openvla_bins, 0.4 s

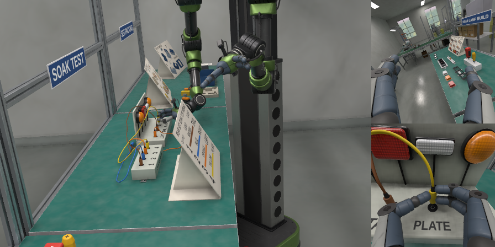R -149 -25 2213, -95 26 15, 2 -44 90, 6, tips 0 -12 129, 12 11 130, -12 11 130. L 119 -150 1266, -22 40 -89, -83 40 39, 126, tips 0 75 145, 12 -74 147, -12 -74 147. Base. Camera 1556, -9 -94 -32

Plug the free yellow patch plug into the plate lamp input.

129 137 130 126 128 127 0 128 128 128 128 128 128 128 128 128 128 128 128 128 128 128 255 128 128 128 128 128 128 128 128 128 128 128 128
